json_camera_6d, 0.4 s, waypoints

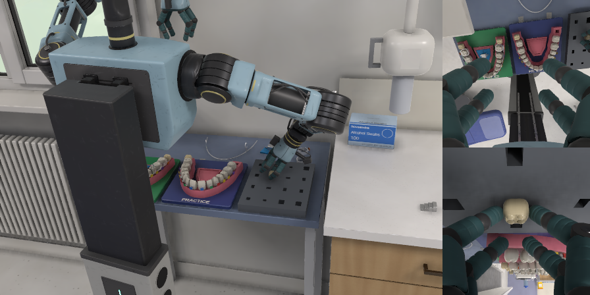R 156 74 1558, -47 68 57, -27 50 -82, 23, tips 19 -19 131, 19 19 132, -19 14 131, -19 -16 131. L -134 -358 1494, 8 86 50, 92 14 -38, 50, tips 19 33 131, 19 -33 131, -19 -33 131, -19 33 131. Base. Camera 913, -8 -86 -50
{"right": {"position": [0.156, 0.074, 1.558], "rotation": [0.841, 0.538, 0.052, -0.271, 0.503, -0.820], "gripper": 0.023, "thumb": [0.019, -0.019, 0.131], "index": [0.019, 0.019, 0.132], "middle": [-0.019, 0.014, 0.131], "ring": [-0.019, -0.016, 0.131]}, "left": {"position": [-0.134, -0.358, 1.494], "rotation": [0.395, -0.488, 0.778, 0.915, 0.139, -0.378], "gripper": 0.050, "thumb": [0.019, 0.033, 0.131], "index": [0.019, -0.033, 0.131], "middle": [-0.019, -0.033, 0.131], "ring": [-0.019, 0.033, 0.131]}, "base": [0.000, 0.000, 0.000]}

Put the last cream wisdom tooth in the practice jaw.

{"right": {"position": [0.152, 0.051, 1.546], "rotation": [0.844, 0.532, 0.064, -0.254, 0.503, -0.826], "gripper": 0.016, "thumb": [0.019, -0.016, 0.130], "index": [0.019, 0.010, 0.129], "middle": [-0.019, 0.006, 0.128], "ring": [-0.019, -0.008, 0.129]}, "left": {"position": [-0.134, -0.358, 1.495], "rotation": [0.395, -0.489, 0.778, 0.915, 0.138, -0.378], "gripper": 0.050, "thumb": [0.019, 0.033, 0.131], "index": [0.019, -0.033, 0.131], "middle": [-0.019, -0.033, 0.131], "ring": [-0.019, 0.033, 0.131]}, "base": [0.000, 0.000, 0.000]}
